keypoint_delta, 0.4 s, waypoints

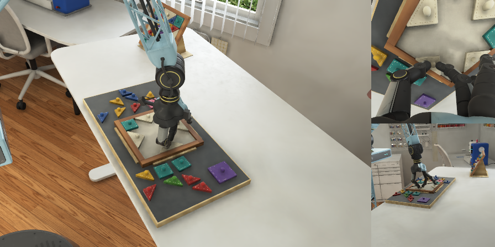R 4 755 792, 3 100 6, 38 -7 92, 10, tips 0 -17 176, 30 113 166, 0 16 178, -30 111 167. Base. Camera 822, 5 65 76, 100 -8 0

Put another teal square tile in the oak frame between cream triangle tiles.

R497481474496500490502499508t500495500i500508493m500505500r500510493 B500500500
